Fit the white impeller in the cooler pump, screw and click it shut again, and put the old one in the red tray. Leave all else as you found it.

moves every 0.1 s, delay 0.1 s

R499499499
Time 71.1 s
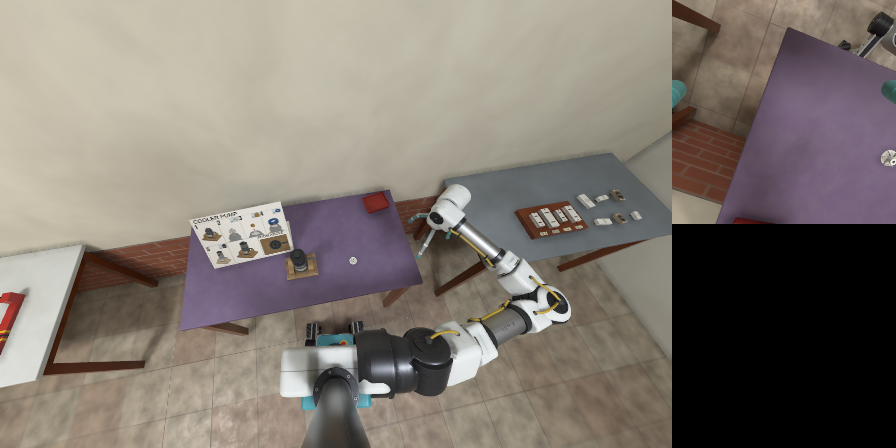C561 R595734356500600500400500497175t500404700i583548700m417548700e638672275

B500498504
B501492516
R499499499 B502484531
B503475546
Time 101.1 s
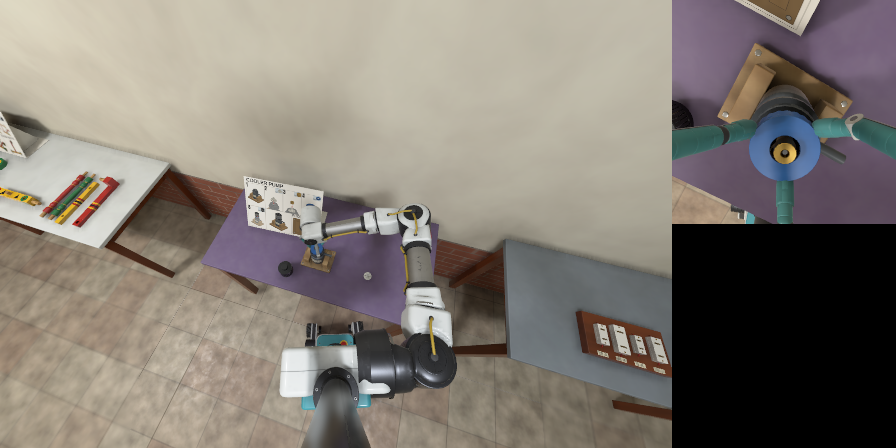C561 R477768358500600500598500479052t500468698i528517699m472517699e562667338

hold
hold
hold
R499495499t500526493i467478487m533478487
R499491499
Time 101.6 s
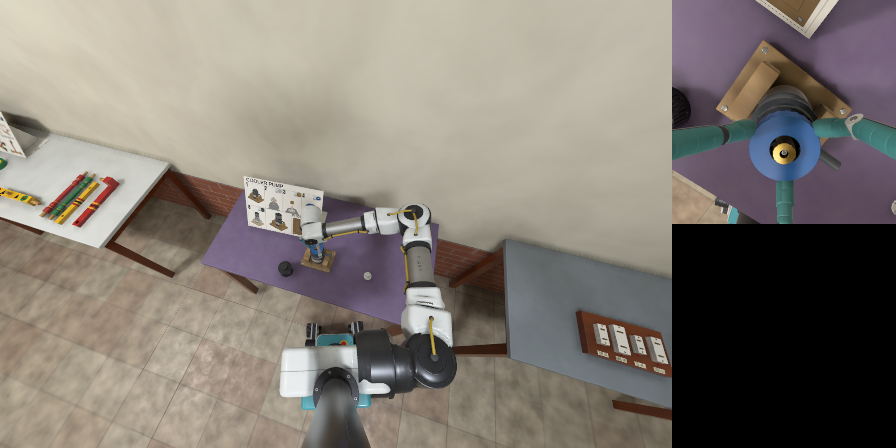C561 R477768358500600500599500484052t500468698i528517699m472517699e562667338

R499487499500503500500
R500484498500507500500
R502479496500517500500
R505476492500527500500
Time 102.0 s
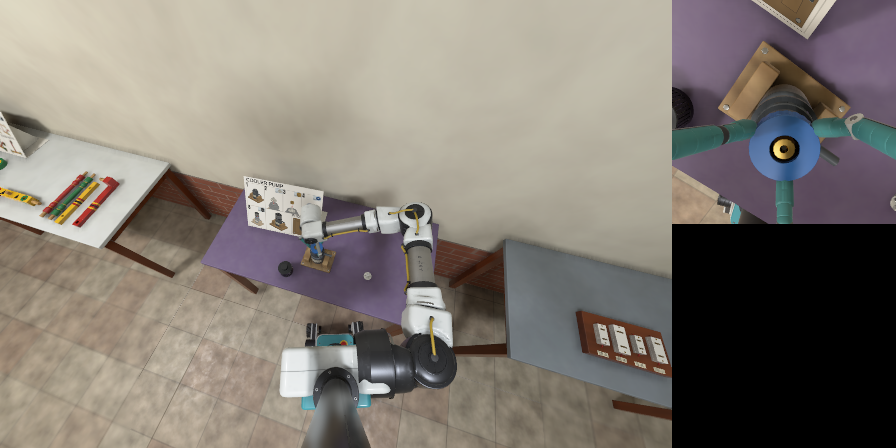C561 R477765358500600500598500480052t500468698i528516699m472517699e563665338

R515478480500539500500e523488497
R526484467500547500500
R536494456500555499500
R542504449500560499500
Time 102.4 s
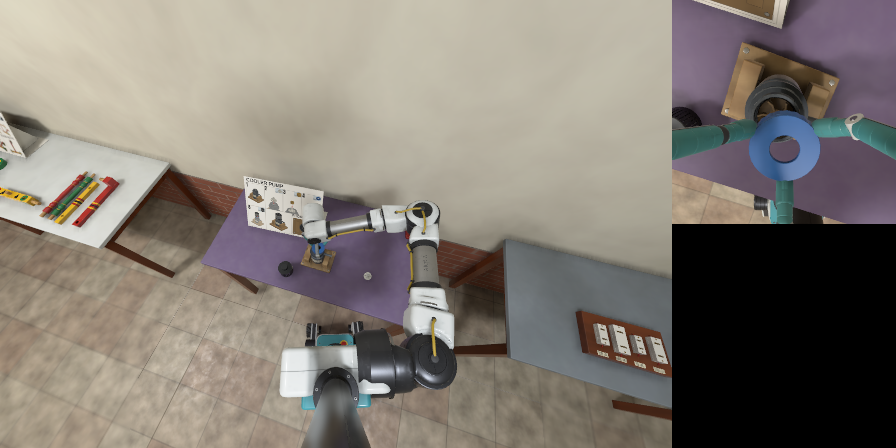C561 R482759353499600500583500444052t500468698i528516699m472517699e572663336

R544514447499564499500
R543523447499567500500
R541532450499569500500
R537540453500570500500
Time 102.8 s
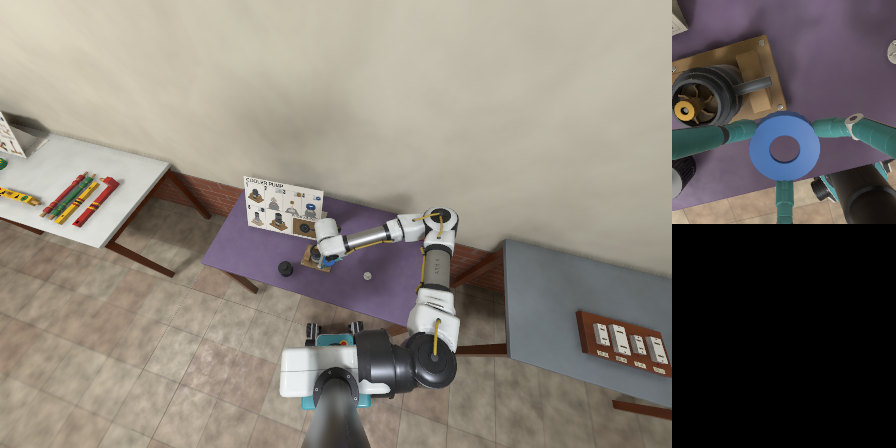C561 R495763337500600500531500405052t500468698i528516699m472517699e586670331

R532548459500570500500
R527554465500570499500
R521557473499567499500m533477487
R515557480500564499500
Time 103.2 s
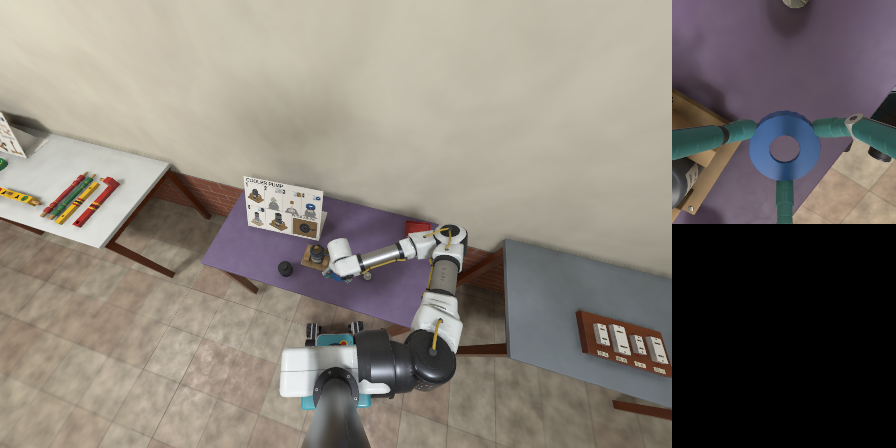C561 R505778326500600500459500409052t500468698i528516699m472517699e594686323

R509553487500559500500e510545473
R505547491500554500500e506540476
R503538495501547500500e504532479
R501531497500538500500
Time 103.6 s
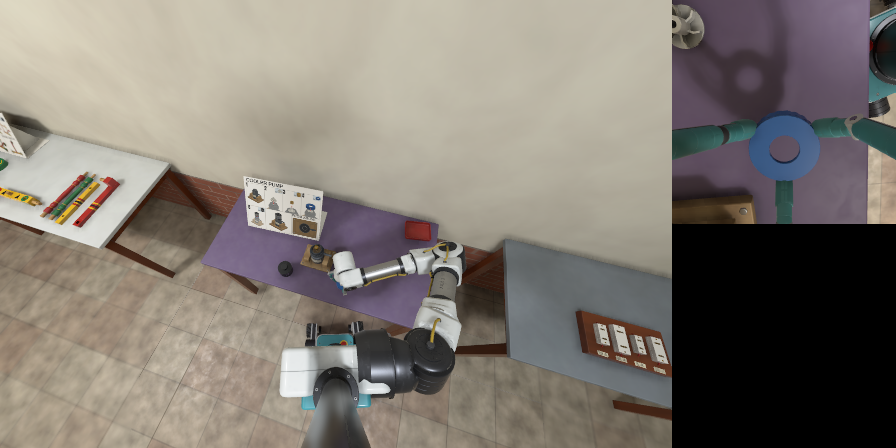C561 R508794322500600499414500449052t500468698i528516699m472516699e596699316

R500522498501525500500
R499516499t500520495i475483491m525483491
R499509499t500507499i491494498m509494498
R499504499500502500500t500499500i501500500m499500500
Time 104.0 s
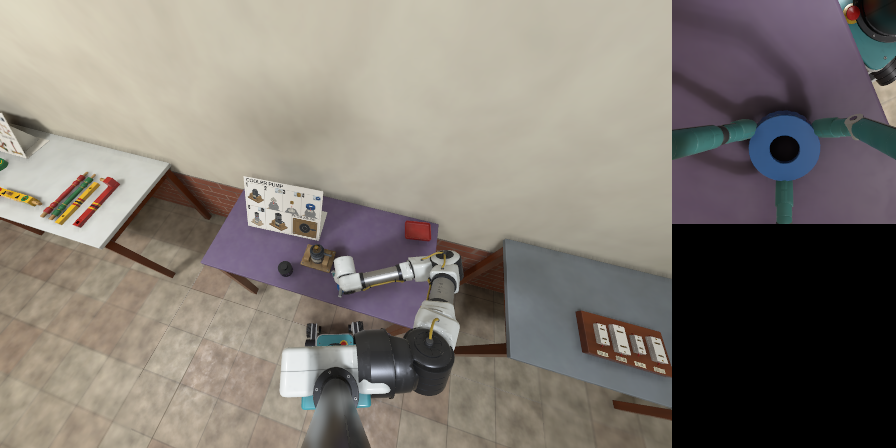C561 R509801321500600500403500474052t500468698i528516699m472517699e596704313

R499501499500501500500t500499500i501501500m499501500
Rt500499500i501501500m499501500
Rt500499500i501501500m498501500
Rt500495500i505503500m495503500
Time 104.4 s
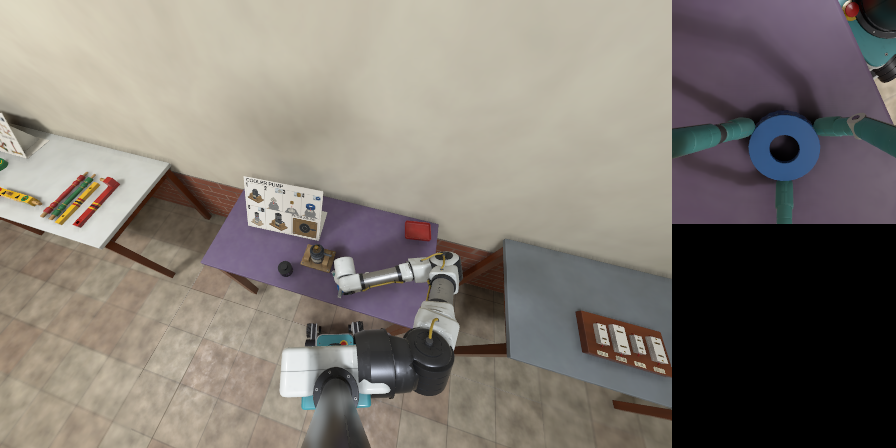C561 R509802321500600500403500476058t500465699i530518699m470518699e596704312

Rt500491500i507504500m493504500
Rt500493500i506503500
Rm497501500
R499498499500502500500
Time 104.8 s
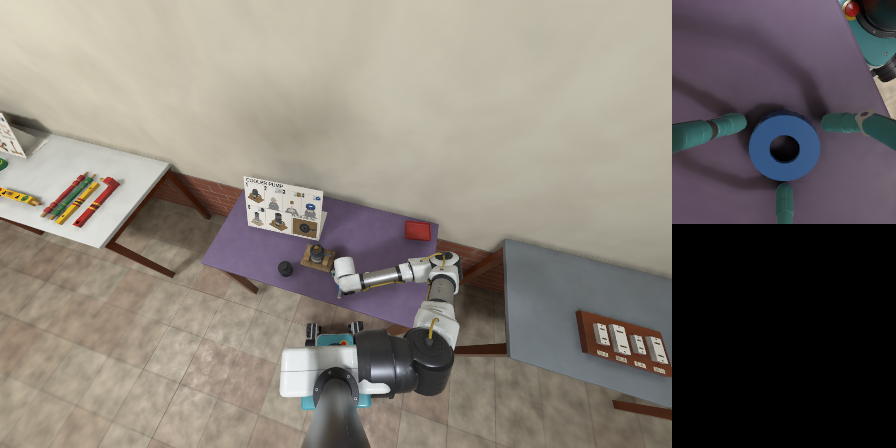C561 R509802321500600500403500476073t500457699i537521699m463522699e596704312

R499494499500512500500
R499487499500524500500t500502500i498499500m502499500
R499476499500538500500t500508500i493496500m507496500
R499465500500548500500t500511500i490494500m510494500
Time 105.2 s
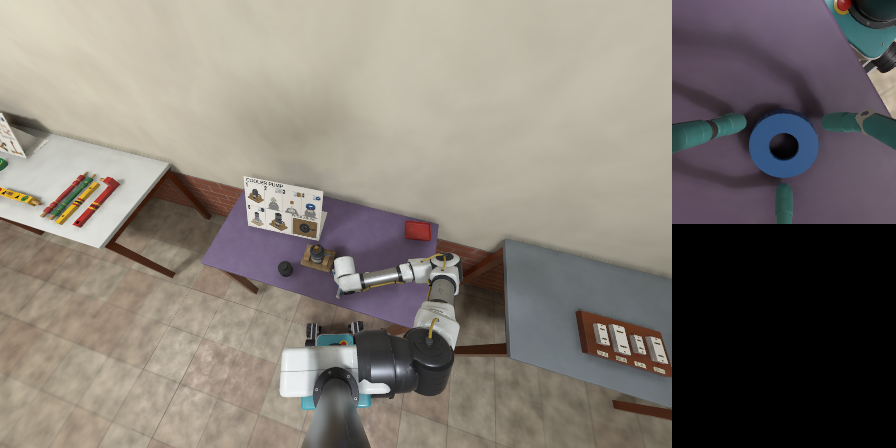C561 R509799321500600500400500494068t500460699i535520699m465520699e597705311

R496453503500556500500t500511500i490494500m510494500e506501495
R493444507500562500500t500511501i490494500m510494500e501499500
R487438513500567499500t500511501i491495500m509495500e493498507
R482437519500572499500t500503500i495497499m505497499
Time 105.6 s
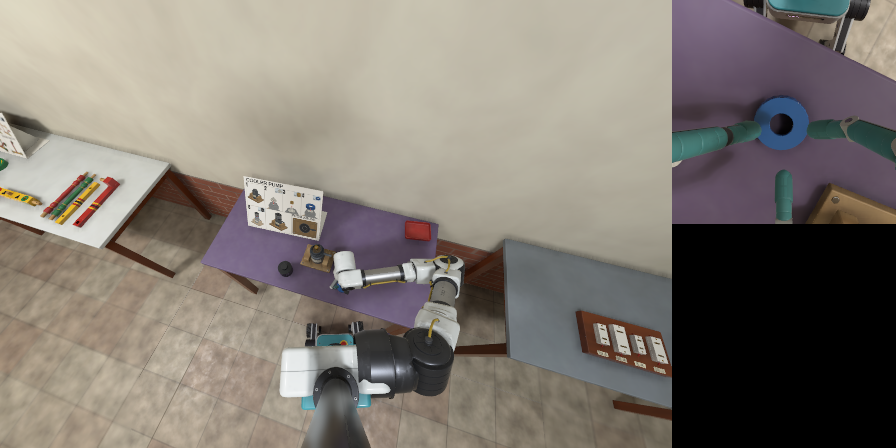C561 R507784323499600500415499553037t500475700i522513699m478512699e597706310

R476440526500575499500t500501500i499500500m501500500
R471445532500577500500t500503500i498499500m502499500e468501519
R466453538500578500500t500511498i490494498m510495498e464488528
R462460543500578500500t500501500i499499500m501499500e462476534
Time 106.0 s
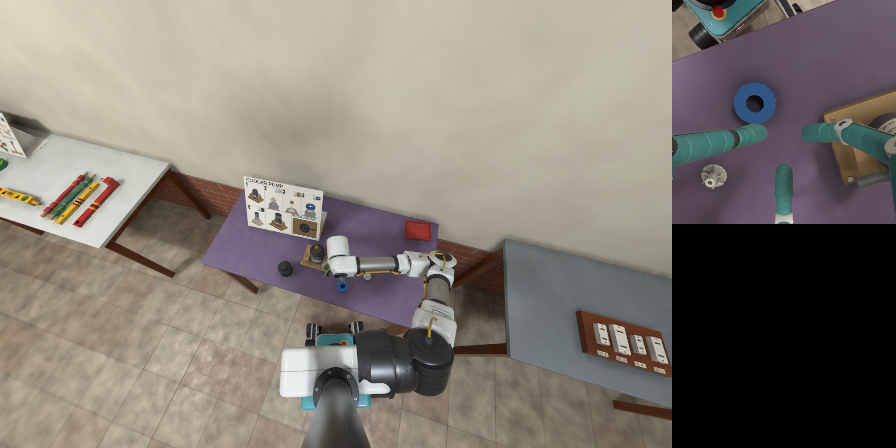C561 R499767332500600500478500598027t500481699i517510699m483510699e588706316

R458468547500577500500e458475533
R456476548500575500500t500495501e457475531
R457484547500571500500i502501501e456485523
R460491544500567500500e457494516
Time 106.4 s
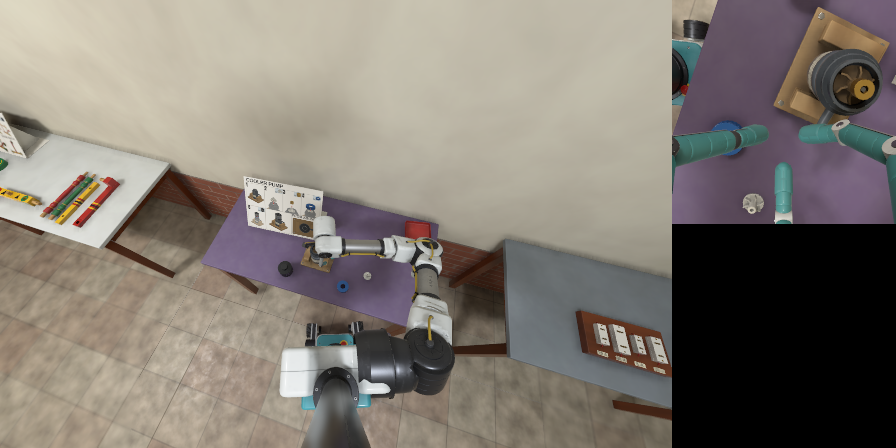C561 R487759347500600500554500584030t500478699i519511699m481511699e575699326

R466500538501561500500e459504508
R472508531501555500500e466510502
R481515520501544500500
R489519510501533501500
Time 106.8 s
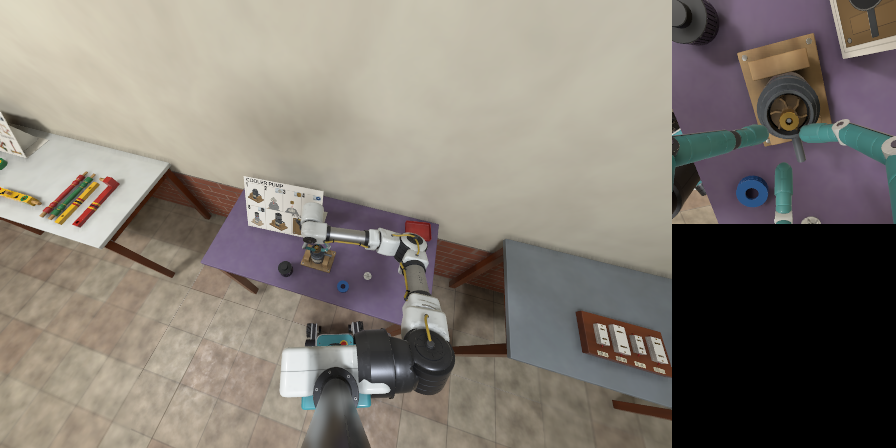C561 R478760357500600499592500538031t500478699i519511700m481511699e564700327

R495518503
R498514500t500503500i497498500m501499501
R499508500501504500500t500505500i496497500m503498501
Ri496497500m504498500
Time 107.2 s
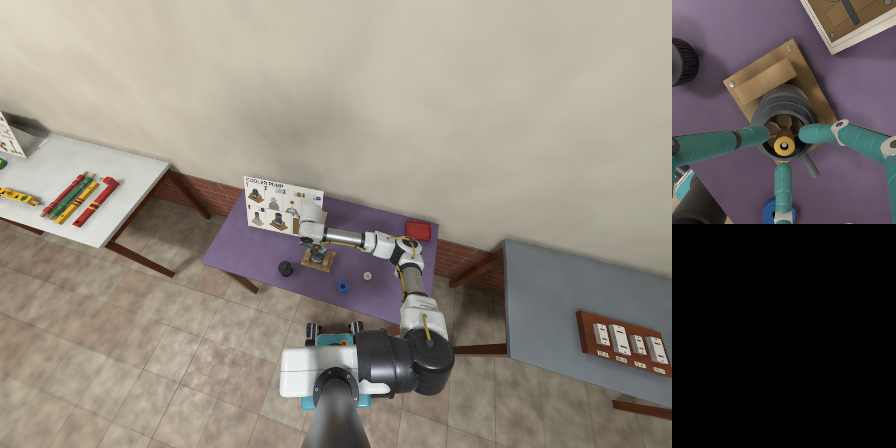C561 R477765359500600500597501523026t500481699i517509700m482510700e562704326

R499501499t500505500i495498500m505497500
R499500499t500505500i495498500m505497500
Rt500505500i495498500m505498500
Rt500505500i499499500m505498500
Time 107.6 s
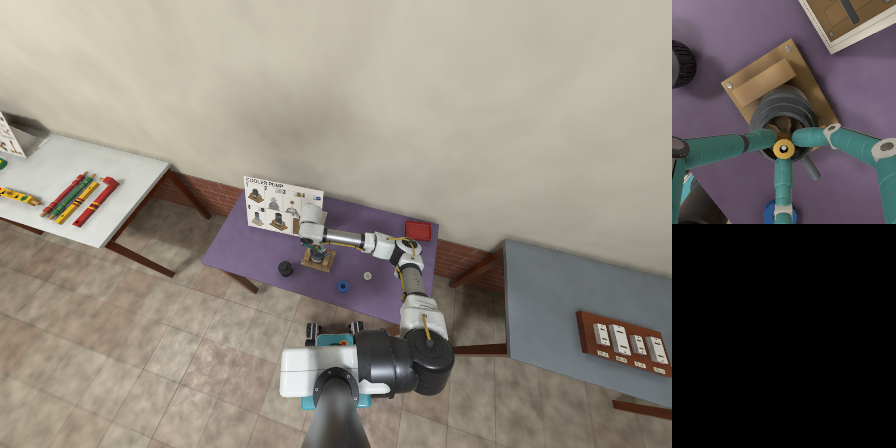C561 R477766359500600500598500522015t500487700i512507700m488507700e562704325

Rt500503499i496497498m504498498
Rt500508497i488493495m511493495
Rt500514494i481489492m518489492
Rt500511496i485491494m515491494
R499499499500497500500t500511496
R499499499500477500500
R499499499500455500500
R499499499500435500500e507478511
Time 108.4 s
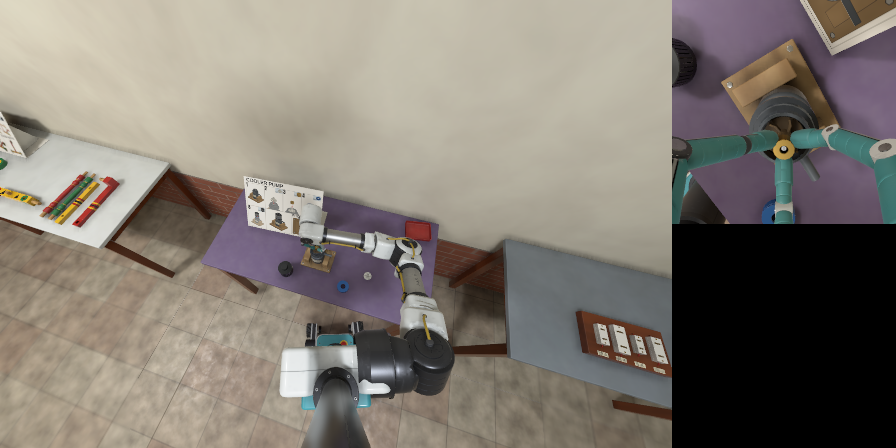C561 R477766359500600500595500531012t500488699i511507699m489506699e563703326

R500499499500426500500
R500499499500422500500t500511496i485491494m516491494
R500499499500421500500t500513495i483490493m518490492
R500499499500421500500t500515494i481489491m520490491e504475510
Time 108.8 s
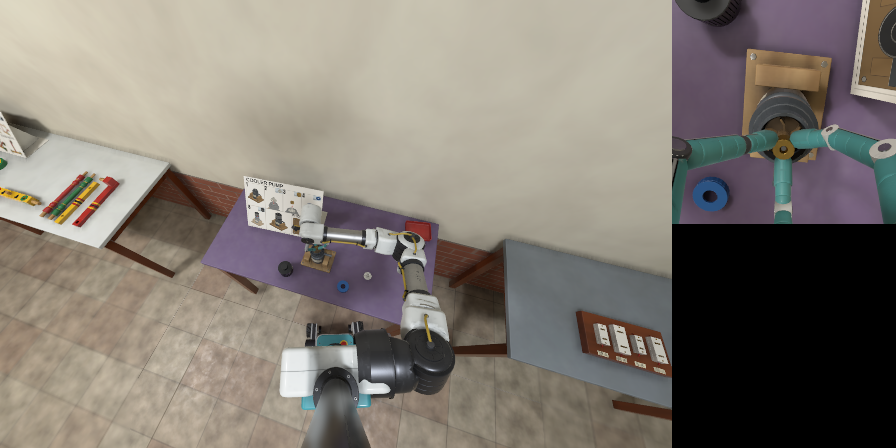C561 R477766359500600500548500588012t500488699i510506699m489506699e564696329

R500499499500420500500t500516494i480488491m521489491
R500498499500420500500
R500499499500420500500
R499499500500420500500
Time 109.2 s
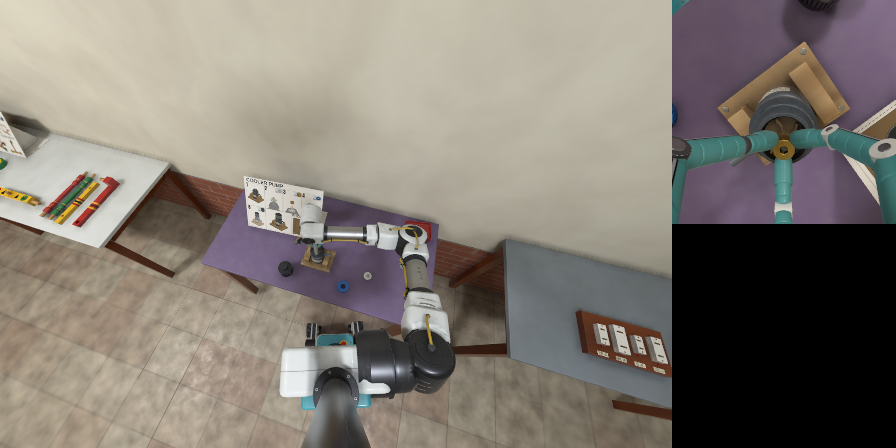C561 R477766359500600500467500594012t500488699i511506699m489506699e565689332

R499498500500420500500e501479507
R499498500500420500500
R499498500500420500500
R499498500500421500500
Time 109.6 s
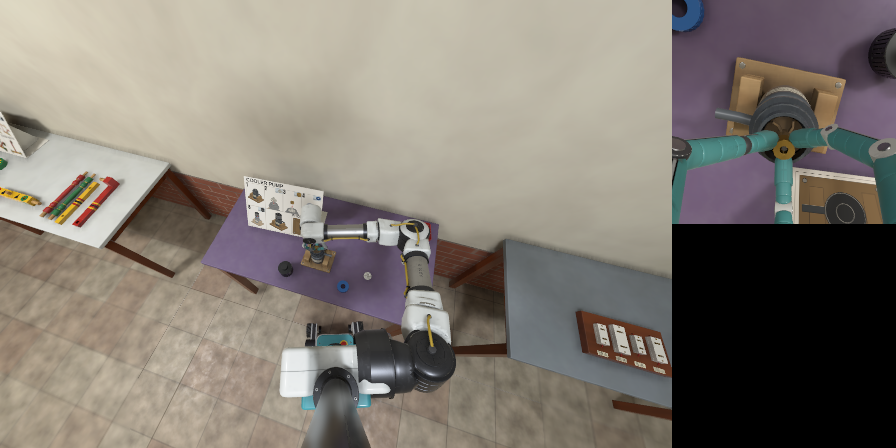C561 R477766359500600500408500539012t500488699i511505699m489506699e565683334

R499499500500421500500
R498498500500420500500e498482505
R498498499501420500500
R498498499501420500500
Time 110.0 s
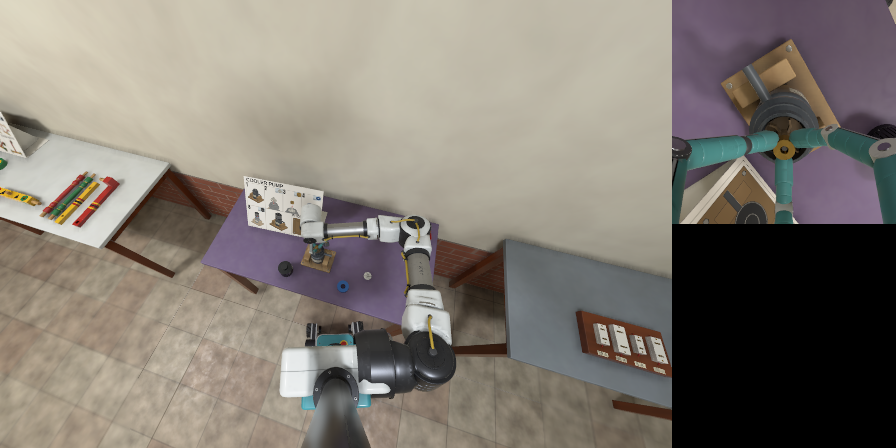C561 R477766359500600499409500458012t500488698i511506699m489506699e565678336

R498498499500420500500i479490491m520488491
R498499499500420500500e499485503
R498499499500420500500
R498499499500420500500
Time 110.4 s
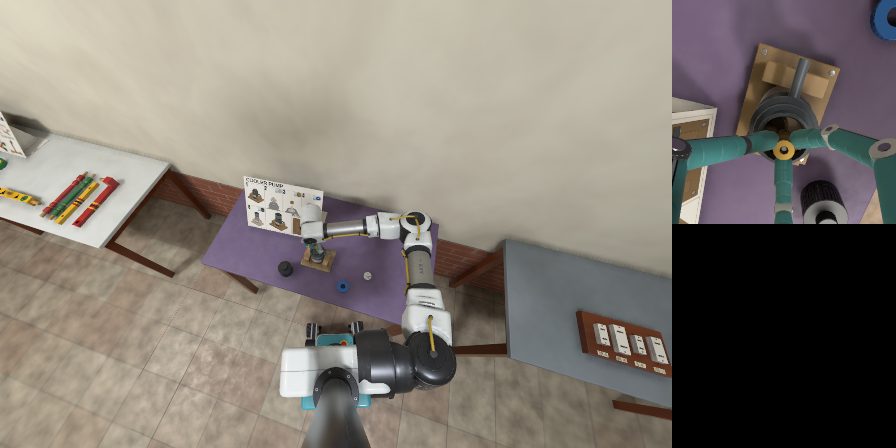C561 R477766359500600500470500405012t500489698i510506699m489506699e564674336

R498498498500420500500
R498498498500420500500e499488502
R498499498500420500500
R499499498500420500500
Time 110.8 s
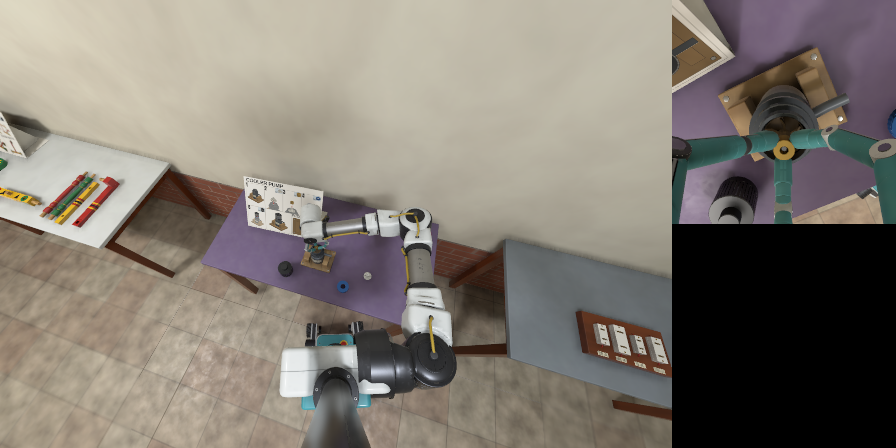C561 R477766359500600500550500414012t500488698i510506699m489506699e563670337

R499499498500424500500e498488502
R499499498500443500500
hold
hold
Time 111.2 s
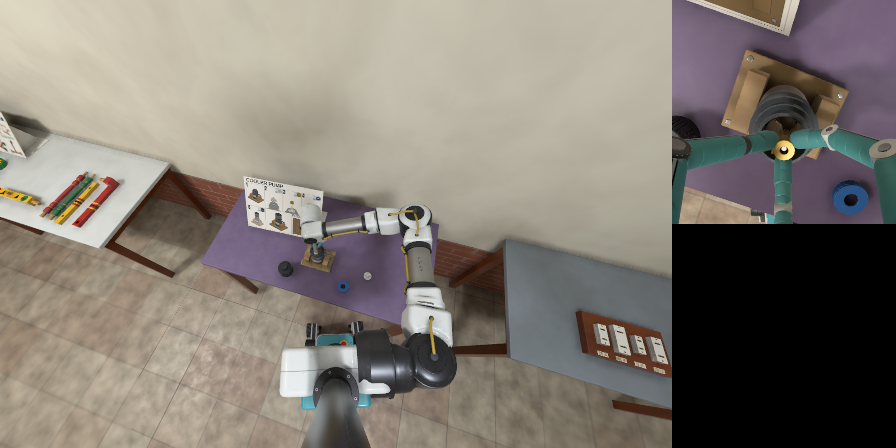C561 R477766359500600500595500470012t500488698i510506699m489506699e562667337

hold
hold
hold
R499499498500501500500t500511497i484492494m516492494
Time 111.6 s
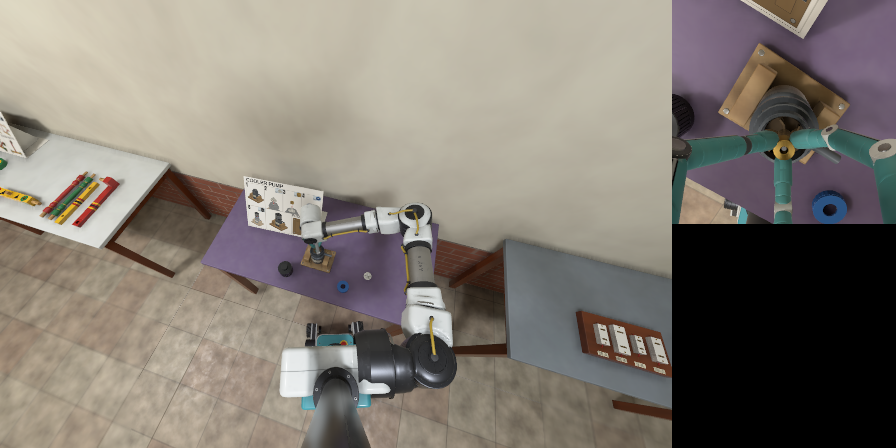C561 R477766358500600500597500477012t500488698i510506699m489506699e562667337

R499499498500506500500t500504499i495497498m506497498
R499499498500525500500t500499500i501500500m499500500
R499499499500547500500t500499500i501501500m499500500
R499499499500564500500t500498500i501501500m498501500
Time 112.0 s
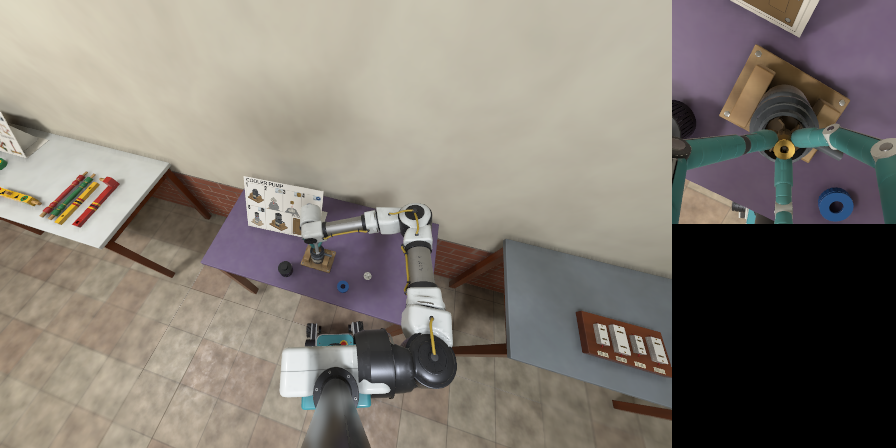C561 R477766358500600500591500460016t500487699i513507700m488507699e563668337

R499499499500573500500t500498500i501501500m498501500e504510498
R500499499500576500500t500495500i504502500m496502500
R500499499500578500500m496502500
R500499499500578500500t500497500
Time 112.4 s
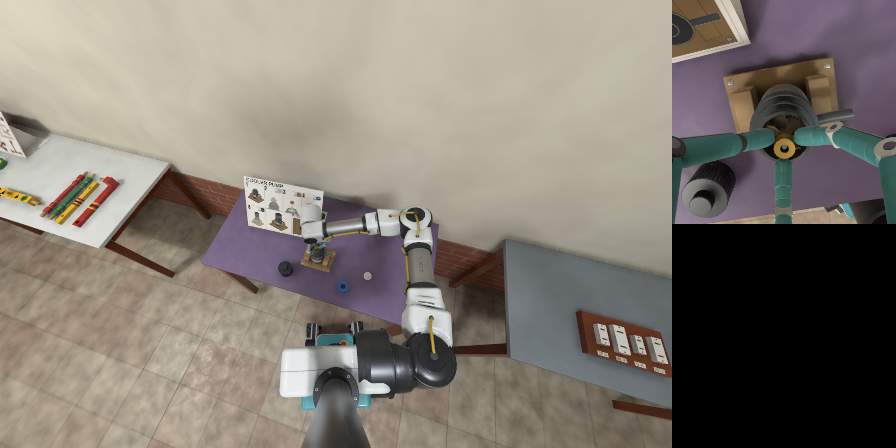C561 R477766358500600500537500407024t500482699i516509700m484509700e564671337

R499498500500579499500m499501500e501510498
R499499499500579500500t500499500
R499499500500579500500
R499499499500578500500
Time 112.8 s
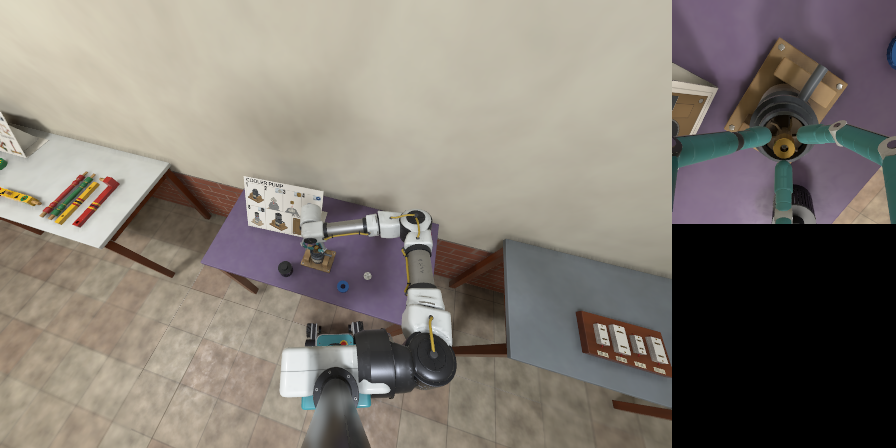C561 R477766359500600500457500410026t500480699i517510700m483510700e565675336

R499499499500578500500
R499499499500578499500e502514496
R499500499500579500500
R499499499500579500500
